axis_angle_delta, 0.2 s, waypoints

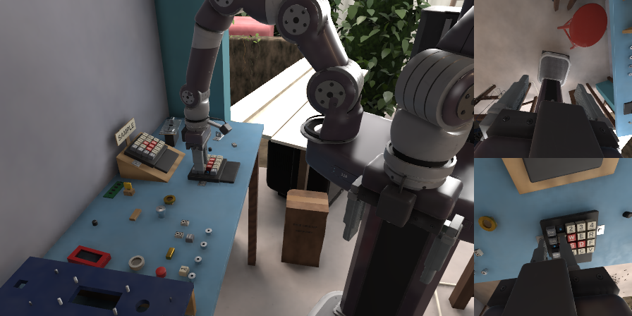R 173 -530 53, 0 1 -100, -84 -54 0, 28. L 332 56 250, 0 0 -100, 0 -100 0, 94. Base. Camera 690 123 585, -61 -59 -53, -69 72 -1

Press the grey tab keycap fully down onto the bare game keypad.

right position: 0.1 0.0 -0.2; rotation: 0.20 -0.52 0.83 0.1; gripper: 0.7
left position: 0.0 0.0 0.0; rotation: -0.94 -0.35 -0.01 0.1
base: 0.0 0.0 0.0
